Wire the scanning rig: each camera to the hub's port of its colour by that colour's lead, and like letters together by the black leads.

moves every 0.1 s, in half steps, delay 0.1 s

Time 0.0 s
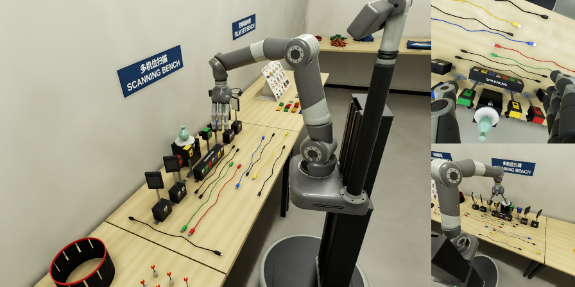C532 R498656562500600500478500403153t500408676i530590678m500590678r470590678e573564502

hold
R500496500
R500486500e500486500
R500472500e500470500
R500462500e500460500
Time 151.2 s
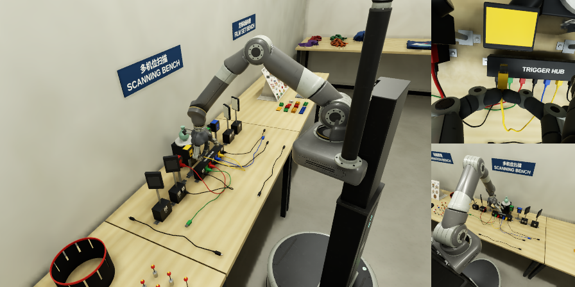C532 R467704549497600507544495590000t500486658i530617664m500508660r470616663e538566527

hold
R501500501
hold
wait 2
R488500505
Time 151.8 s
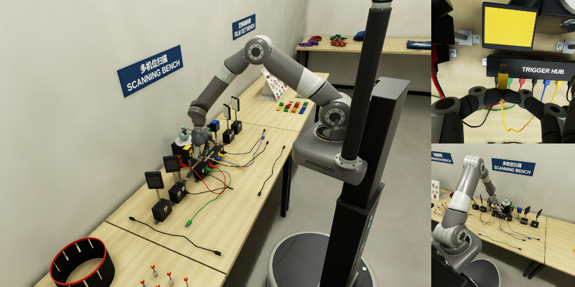C532 R467704549497600507544495590000t500486658i530617664m500508660r470616663e538566527

R477502511499500501500
R478502512
R484500509
R488498505
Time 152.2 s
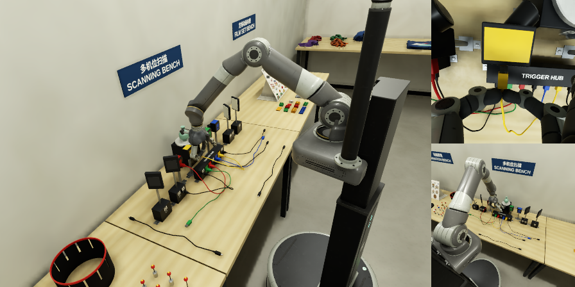C532 R463704551497600506544496590000t500486658i530617664m500508660r470616663e537569528

R488498505
R487500507
R490500507
hold
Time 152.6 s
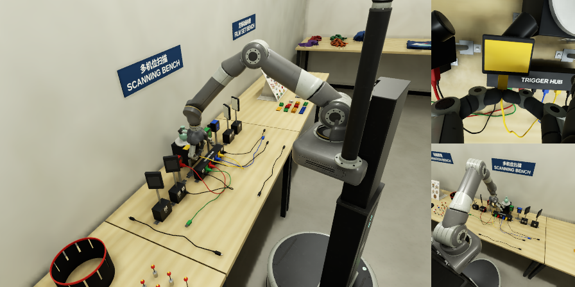C532 R461704552497600506544496590000t500486658i530617664m500508660r470616663e535571529

R496500504
hold
hold
R487498507
R477498513
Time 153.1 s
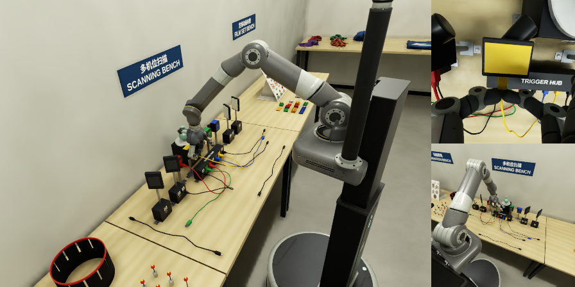C532 R460704552497600506544496590000t500486658i530617664m500508660r470616663e535571529

R473498517
R468498522t500504499i500499501m500494497r500499501
R473498517
Rt500504498i500498501m500492496r500498502
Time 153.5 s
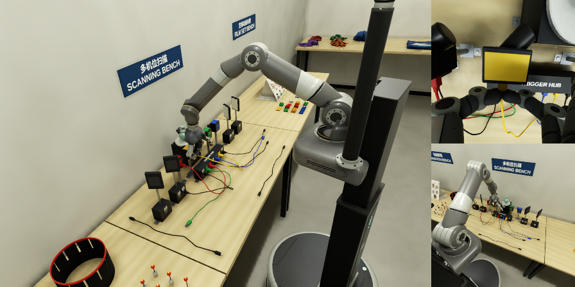C532 R459704553498600505544496590000t500486657i530617664m500508660r470616664e534573529

Rt500505498i500499500r500497502
R474500516i500499501m500491495r500497502
Ri500497502m500490495r500497502
R474500516501502501500t500506497i500495503m500489494r500498502
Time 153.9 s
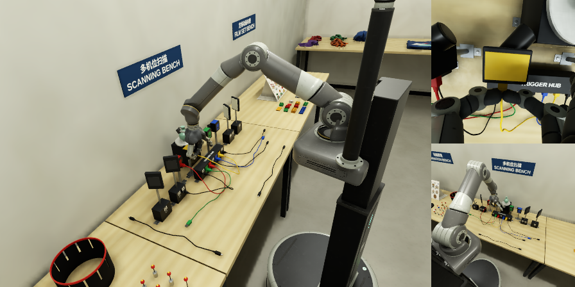C532 R459704553497600506544496590000t500486657i530615665m500508660r470613666e534573529

Rt500507497i500498501r500497502
Ri500497502m500488493r500497502
R478500515i500498501m500489494r500498501
R488500508t500504498i500504498m500494496r500505497
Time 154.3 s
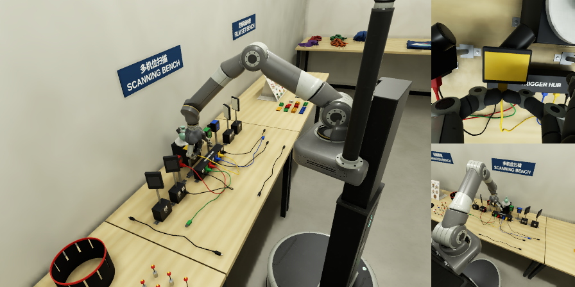C532 R459704553497600506544496590000t500486657i530611668m500508660r470610668e534573529

R497500503t500497500i500512491m500504499r500512491
R499500501t500493501i500514489m500511501r500514490
Rt500492501i500506495m500512501r500510492
Rt500492501i500505496
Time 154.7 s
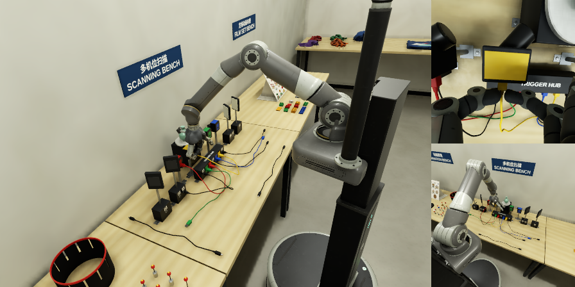C532 R459703553496600506544496590009t500483657i530620661m500514660r470622660e535572529

Ri500504496m500503500
Rt500498500
R506492500500498500500t500501500i500503497m500499500
R517472501499494499500
